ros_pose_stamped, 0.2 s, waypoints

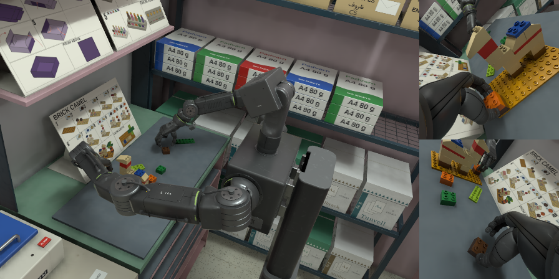R 523 -310 59, 0 0 -100, 76 65 0, 44, tips 12 11 104, 20 67 105, 5 68 105, -8 34 55, -18 33 50. L 620 18 56, 1 0 -100, -1 100 0, 26, tips 13 -22 104, 20 -60 105, 5 -60 105, -8 -36 47, -18 -35 42. Base. Camera -49 920 1024, 24 -80 -56, -92 -38 14
right_pose: {position: {x: 0.5230, y: -0.3102, z: 0.0592}, orientation: {x: -0.418, y: -0.908, z: -0.001, w: 0.002}}
right_gripper: {position: 0.0437}
right_thumb: {thumb_x: 0.0124, thumb_y: 0.0111, thumb_z: 0.1040}
right_index: {index_x: 0.0196, index_y: 0.0672, index_z: 0.1049}
right_middle: {middle_x: 0.0054, middle_y: 0.0677, middle_z: 0.1054}
right_ring: {ring_x: -0.0083, ring_y: 0.0336, ring_z: 0.0553}
right_little: {little_x: -0.0179, little_y: 0.0331, little_z: 0.0499}
left_pose: {position: {x: 0.6204, y: 0.0183, z: 0.0563}, orientation: {x: -0.005, y: 1.000, z: -0.002, w: 0.003}}
left_gripper: {position: 0.0258}
left_thumb: {thumb_x: 0.0126, thumb_y: -0.0218, thumb_z: 0.1039}
left_index: {index_x: 0.0195, index_y: -0.0601, index_z: 0.1051}
left_middle: {middle_x: 0.0052, middle_y: -0.0603, middle_z: 0.1045}
left_ring: {ring_x: -0.0081, ring_y: -0.0360, ring_z: 0.0465}
left_little: {little_x: -0.0183, little_y: -0.0355, little_z: 0.0425}
base: {forward: 0.0000, left: 0.0000, turn_left: 0.000}

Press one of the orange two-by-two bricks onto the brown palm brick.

right_pose: {position: {x: 0.5249, y: -0.3148, z: 0.0442}, orientation: {x: -0.415, y: -0.910, z: -0.003, w: 0.002}}
right_gripper: {position: 0.0424}
right_thumb: {thumb_x: 0.0125, thumb_y: 0.0126, thumb_z: 0.1045}
right_index: {index_x: 0.0196, index_y: 0.0662, index_z: 0.1054}
right_middle: {middle_x: 0.0054, middle_y: 0.0662, middle_z: 0.1054}
right_ring: {ring_x: -0.0084, ring_y: 0.0336, ring_z: 0.0552}
right_little: {little_x: -0.0176, little_y: 0.0335, little_z: 0.0485}
left_pose: {position: {x: 0.6204, y: 0.0183, z: 0.0503}, orientation: {x: -0.004, y: 1.000, z: -0.001, w: 0.001}}
left_gripper: {position: 0.0105}
left_thumb: {thumb_x: 0.0126, thumb_y: -0.0283, thumb_z: 0.1024}
left_index: {index_x: 0.0191, index_y: -0.0560, index_z: 0.1046}
left_middle: {middle_x: 0.0052, middle_y: -0.0567, middle_z: 0.1039}
left_ring: {ring_x: -0.0082, ring_y: -0.0361, ring_z: 0.0463}
left_little: {little_x: -0.0179, little_y: -0.0346, little_z: 0.0430}
base: {forward: 0.0001, left: 0.0006, turn_left: 0.001}
